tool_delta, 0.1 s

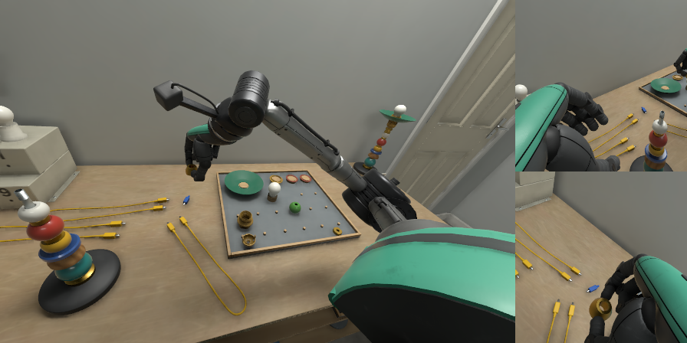R -107 249 333, -20 97 -13, -52 0 85, 12, tips 18 28 107, 18 64 108, 6 45 63, -10 43 56, -22 42 51. L -458 149 125, 58 79 20, -1 26 -97, 39, tips 15 -20 124, 21 -74 125, 4 -74 125, -12 -75 122, -27 -77 109. Base. Head -41 24. Camera 474, 8 55 83, 99 -15 0

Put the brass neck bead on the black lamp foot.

R554499503501500496488t499503498i501494497m500500500r500500500l500500500 L501500500500500500499t500500500i500501500m500500500r500500500l500500500
